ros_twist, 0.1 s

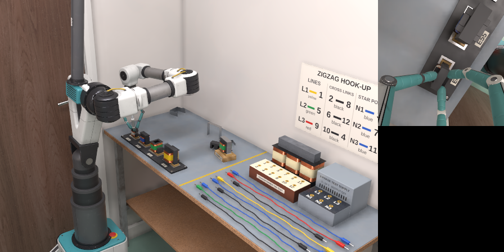R 334 130 864, 4 -1 -100, -100 -2 -4, 21, tips 0 -14 201, 16 9 200, -15 10 199. Base. Camera -622 -1762 1837, 51 75 -42, 82 -57 0

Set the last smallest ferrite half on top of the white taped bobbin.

twist: {linear: {x: 0.000, y: 0.000, z: 0.000}, angular: {x: 0.00, y: 0.00, z: 0.00}}
gripper: {position: 0.006}
thumb: {thumb_x: 0.000, thumb_y: 0.000, thumb_z: 0.000}
index: {index_x: 0.000, index_y: 0.000, index_z: 0.000}
middle: {middle_x: 0.000, middle_y: 0.000, middle_z: 0.000}
cmd_vel: {linear: {x: 0.000, y: 0.000}, angular: {z: 0.00}}
